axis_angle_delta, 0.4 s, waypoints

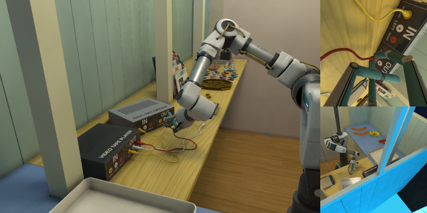R 597 -119 47, 63 -53 -57, 44 -36 82, 34, tips 0 52 156, 9 1 199, -10 1 199. Camera 237 888 553, 35 -87 -36, -93 -36 -3

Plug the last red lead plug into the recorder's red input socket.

position: 5.1 1.6 -0.7; rotation: 0.02 -0.02 1.00 15.0; gripper: 3.2; thumb: 0.0 0.0 0.1; index: -1.8 -0.3 -0.6; middle: 1.7 -0.4 -0.6
